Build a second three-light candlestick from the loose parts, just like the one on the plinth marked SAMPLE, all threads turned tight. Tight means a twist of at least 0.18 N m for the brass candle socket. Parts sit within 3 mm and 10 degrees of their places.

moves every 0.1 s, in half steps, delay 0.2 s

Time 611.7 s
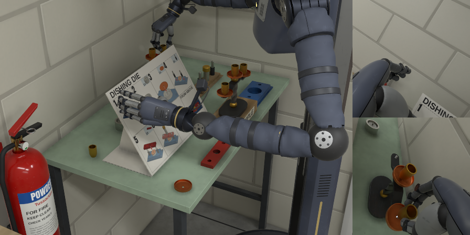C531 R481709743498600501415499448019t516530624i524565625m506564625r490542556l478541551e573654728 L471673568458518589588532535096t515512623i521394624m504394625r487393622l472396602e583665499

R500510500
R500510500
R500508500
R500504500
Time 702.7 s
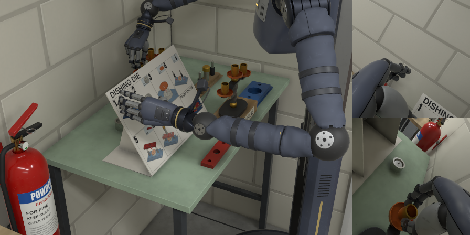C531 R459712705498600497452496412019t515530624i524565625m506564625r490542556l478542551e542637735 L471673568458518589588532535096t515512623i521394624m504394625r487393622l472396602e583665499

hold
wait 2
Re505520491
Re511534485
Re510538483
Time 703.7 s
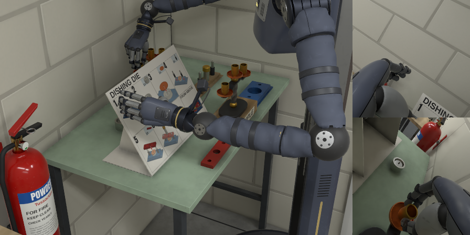C531 R459712705498600496452496412019t515530624i524565625m506564625r490542556l478542551e544645731 L472673568458518589588532535096t515512623i521394624m504394625r487393622l472396602e583665499

hold
hold
R500502500500502500500
R500500500500512500500t502510497r500501500
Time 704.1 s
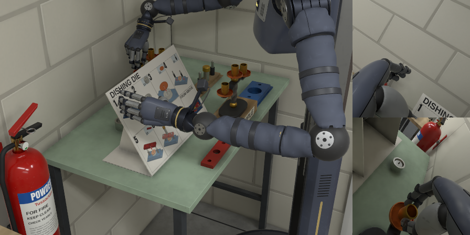C531 R459712705498600497452496412019t515530624i524565625m506564625r490542556l478542551e546652727 L472672568458518589588532535096t515512623i521394624m504394625r487393622l472396602e583665499

R500500500500526498500
R500502500498556498500t502509498
R500502500498584498500e566520499
R502500500498594496500t501509498i499495499m500496498e568548473
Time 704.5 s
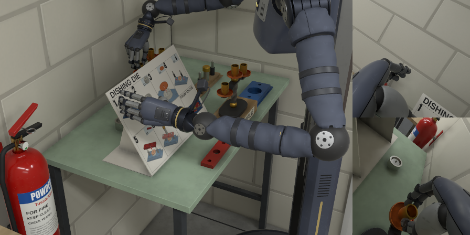C531 R459712705499600497444496417019t515530624i524565625m506564625r490543556l478542551e548651728 L472673568458518589588532535096t515512623i521394624m504394625r487393622l472396602e583665499

R502502500498594496500e556558458
R500502500500596496500
R500502500500602496500e524572421
R498502500500606496500
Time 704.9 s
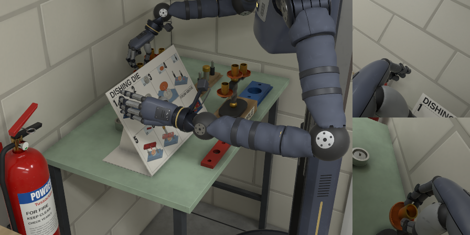C531 R459712705499600496405497467019t515530624i524565625m506564625r490543556l478542551e561659724 L472673568458518589588532535096t515512623i521394624m504394625r487393622l472396602e583665499

R498500500500608496500t501508498
R498500500502588496500t501504499i500498499m500498499
R498502502502556498500t500501500i500501500m500501500
R500502502504520498500t500499500i500502500m500502500
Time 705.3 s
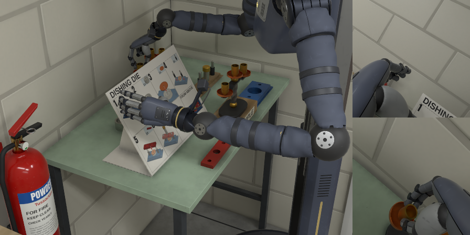C531 R459712705498600495409500542020t515529624i524564625m506564624r490543556l478542551e562674705 L472672568458518589588532535096t515512623i521394624m504394625r487393622l472396602e583665499

R500502500508492497500t500498500i500504500m500503500
R500502500508454497500t500498499m500503500
R500502500504416498500
R500500500502398500500t500498500m500502500r500499501l500499501
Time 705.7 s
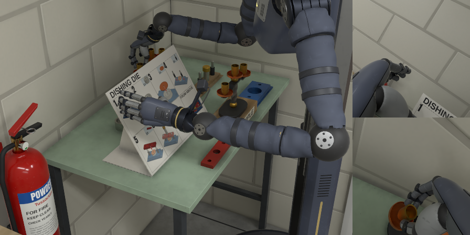C531 R459712705499600498420500560024t515527624i524566625m506566624r490543556l478542551e559677698 L472673568458518589588532535096t515512623i521394624m504394625r487393622l472396602e583665499

R500500500500394500500i500501501m500502501r500500503
R500498500498398500500r500499504l501498505
R498496502498402500500r500497505l500499504e466430566
R498498502498406500500r500497504l500499503
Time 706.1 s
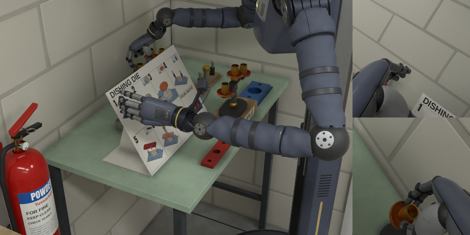C531 R459713705501600501400501496029t515525624i524569625m506568624r490542557l478541552e562665718 L472672568458518589588532535096t515512623i521394624m504394625r487393622l472396602e583665499

R498498500498404500500r500498504l500500502
R500496500496404500500t500501500i500497499m500498500r500500504l501499504
R498496500496422500500t500504500i500494499m500495500
R498498498498450500500i500494500
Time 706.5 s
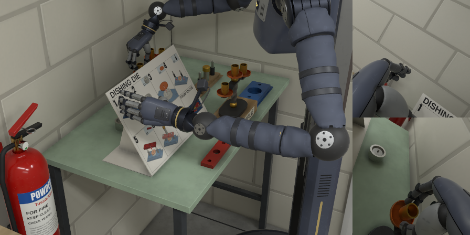C531 R459713705501600502427502431030t515524624i524569626m506569625r490539563l478539556e552654727 L472673568458518589588532535096t515512623i521394624m504394625r487393622l472396602e583665499

R500498498498482500500t500504500i500501500m500495500
R502498500500512500500t500503500m500499500
R504500500500548500500t500501500i499497500
R502500500500582500500t501505499i499494500m500497499r500501499l500501499e567510511
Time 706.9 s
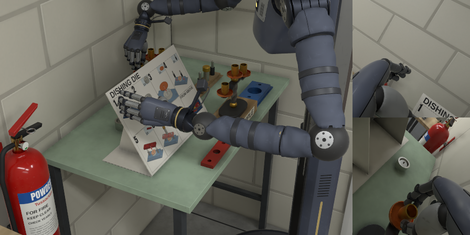C531 R459713705500600500459500409023t515528624i524566626m506565625r490540566l479539559e543653725 L471673568458518589588531535096t515512623i521394624m504394625r487393622l472396602e583665499

R502500498500598500500i499494499m500496498r500500497l501500497e577540484
R500498500500602502500t501506498i499495498l501500497e569554463
R500500500500602500500t501508498i499495498m500495498r500500497l501500497e551558451
R500498500500602500500i499494498r500500497l500500497
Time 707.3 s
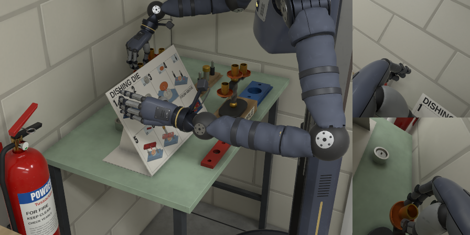C531 R459713705501600500419501441021t515529624i524565626m506565626r490540565l479539558e555656725 L472673568458518589588532535096t515512623i521394624m504394625r487393622l472396602e583665499

R500498502500606502500t501509498r500500497e515574406
R500498502502610502500r500500497l500500498
R500498500502602500500t501506498i500496499m500497499r500500499
R498498500502572500500t500501500i500499500m500499500r500500501l500500501
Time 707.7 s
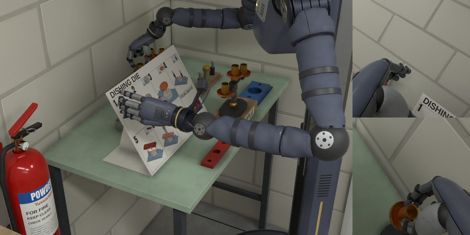C531 R459713705500600499401500513020t515529624i524564625m507564625r491540561l479539554e563670711 L471673568458518589588532535096t515512623i521394624m504394625r487393622l472396602e583665499

R498498502502536500500t500499500i500501500m500501500
R500498502502502500500t500498500i499503500m500503500
R500500502500470498500t500497500i500504500m500504500
R500500500500430498500t500498500i500503500
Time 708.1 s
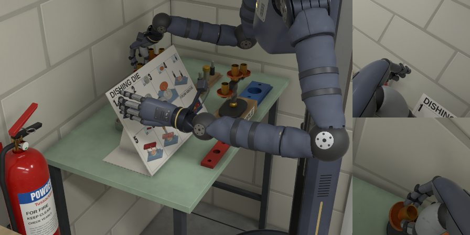C531 R459713705499600500422500563022t514527624i524565625m507564625r491540561l479539555e559679694 L471673567458518589588532535096t515512623i521394624m504394625r487393622l472396602e583665499

R500500500500402500500m500502500
R500500500500392500500i500501500m500502500r500500502l500500502
R502500500498392500500r500500503
R502500502498396500500t501499500i500501500r499501504
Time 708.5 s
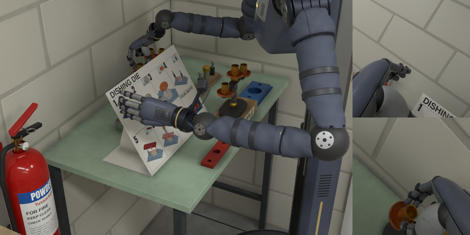C531 R459713705500600501403500523028t514525624i524569625m507568625r491540561l479539555e562672707 L472673568458518589588532535096t515512623i521394624m504394625r487393622l472396602e583665499

R500498502498400502500r500500502l500500502
R498498500498400500500r500500502
R498498500498400500500i500499500m500499500l500500502
R498496500496416500500t500504500i500495500m500495500
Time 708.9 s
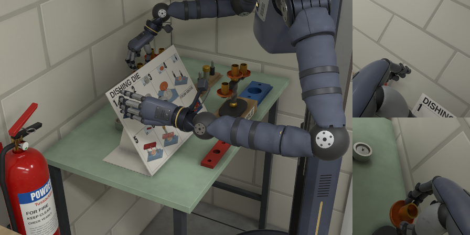C531 R459713705500600501414501449030t515524624i524570625m507570625r490540565l478539557e557657725 L472672568458518589588532535096t515512623i521394624m504394625r487393622l472396602e583665499

R500498498496446500500
Rt500504500i500495500m500495500
R502498500500508500500t500504500i500495500m500495500
R502498500500544500500i499500500m499500500
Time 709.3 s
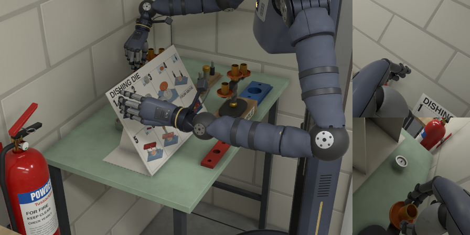C531 R459713705500600500457500410024t515527624i524566625m507566625r490540566l478539559e544654725 L471673568458519589588532535096t515512623i521394624m504394625r487393622l472396602e583665499

R502500502500580500500t500502499i499498499m500499499e567514507
R502500500500598500500t501506498i499496499m500496498r500501498l501500499e578546478
R500500500500604500500t501509497i499493498m500493497r500500497l501501497e570562455
R500500500500606500500e553562443
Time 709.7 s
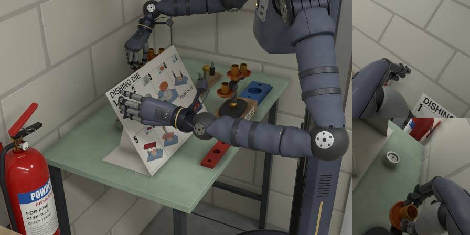C531 R459713705500600500433500426022t515529624i524566626m506566626r490540566l478539559e551655726 L471673568458518589588532535096t515512623i521394624m504394625r487393622l472396602e583665499

R500500500500608500500t502509498r500500497l501500497
R500498500502610500500r500500497l500500498e512572398
R500498502502612500500l500500498
R498498502502602500500t500506499i499496499m500497499
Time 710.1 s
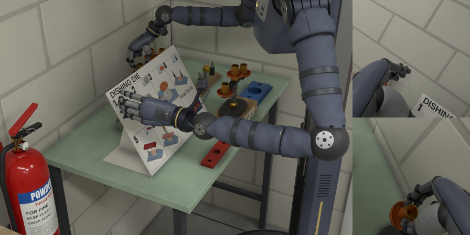C531 R459713705500600499400500495020t515529624i524564625m506564625r491540563l479540556e562668714 L471673568458518589588532535096t515512623i521394624m504394625r487393622l472396602e583665499

R498498500502570500500t499501500i500499500m500499500r500500501l500500501
R500498500502536500500t499499500i500501500m500502500
Rt500498500i500503500m500503500
Rt500498500i500504500m500504500r500500501
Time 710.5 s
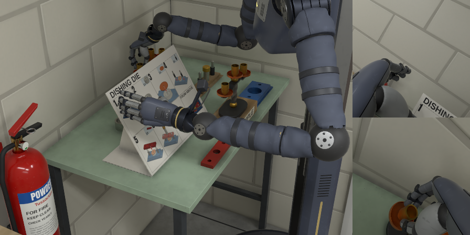C531 R459712705500600499420500560021t515528624i524565625m507564625r491540561l479540554e559680692 L471673567458518589588532535096t515512623i521394624m504394625r487393622l472396602e583665499

R500500500500500500500
hold
Ri500501500m500502500r500500502l500500501
Rt500499500l500500502
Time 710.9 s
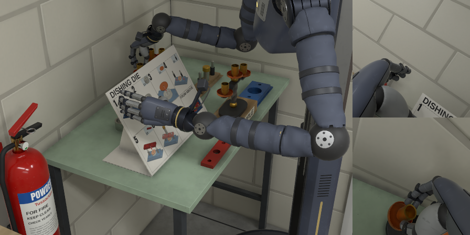C531 R459712705499600500424500565027t515526624i524568626m507568625r491540562l479540556e558680690 L472672568458518589588532535096t515512623i521394624m504394625r487393622l472396602e583665499

Rl500499502
R500500498500490500500t500499500r499500502l500499502
R500500496500478500500t500499500l500500502
R498500498500446500500
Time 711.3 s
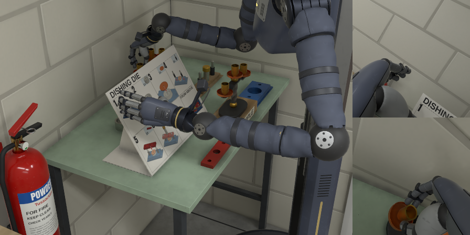C531 R459712705499600500424500565029t515525624i524569626m507570625r491540564l479539557e558680690 L471673568458518589588532535096t515512623i521394624m504394625r487393622l472396602e583665499

R498500498500410500500
R502500502500394500500
R502500504500392500500
R500498502498394500500e479426594
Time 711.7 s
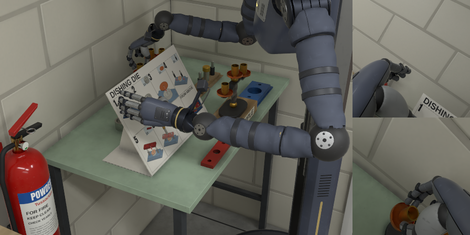C531 R459713704500600500405500530030t515524624i524569626m507570625r490540566l478539559e561675702 L471673567458518589588532535096t515512623i521394624m504394625r487393622l472396602e583665499

R498498500498396500500
R498498498498398500500
R498498500498398500500
R500496500498410500500t500505500i500494500m500495500
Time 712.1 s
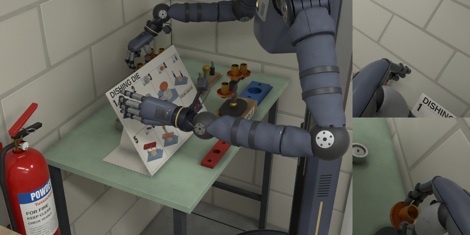C531 R459713704501600501411501454030t515524624i524569626m507570625r490540566l478539559e558661722 L472672568458519589588532535096t515512623i521394624m504394625r487393622l472396602e583665499

R500496502498436500500
R500498500498468500500i500494500m500495500
R500500498498500500500t500499500i500495500m500495500
R500500498500534500500t500501500i500498500m500499500
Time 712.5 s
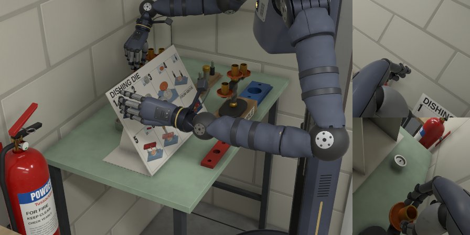C531 R459712705500600501456501410023t515527624i524565626m507566625r490540566l478539559e544655723 L471673568458519589588532535096t515512623i521394624m504394625r487393622l472396602e583665499

R502500500500570500500t501507498i499497499m500499499
R502500500500596500500t501513497i499497498m500498498r500500497l501500497e576528495
R500500498500604500500t502514497i499495498m499496498e572562453
R500498498500608502500t502512497r500500497e557574428
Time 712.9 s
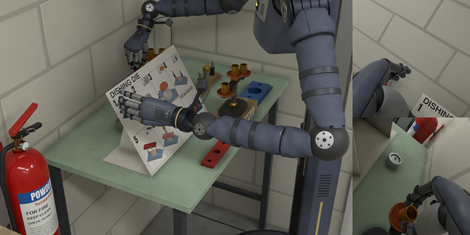C531 R459713704500600500437501422022t514526625i524563626m507564625r490540566l478539559e550656724 L471673568458518589588532535096t515512623i521394624m504394625r487393622l472396602e583665499

R500498498500610502500t503511497m500495498r500500497l501501498
R498498498500612500500i499494498l501501498e516570396
R498498498500614500500r500500497l500500498
R498498498502606500500t502507498i499496499m500496499l500500499
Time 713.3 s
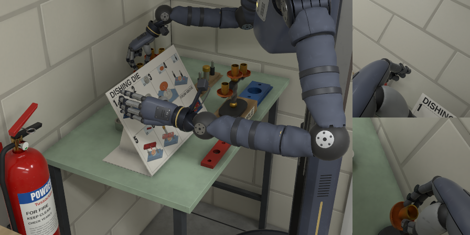C531 R459713705500600500400500490019t514529624i524563625m506564625r490540562l479540556e562669712 L472672568458518589588532535096t515512623i521394624m504394625r487393622l472396602e583665499

R500498498502576500500t500502500i500499500m500499500r500500501l500500501
R500498498502540500500t500499500i500501500m500501500
R500498498502506500500t500498500i500502500m500502500
R500498500502474498500t501497500i500504500m500503500
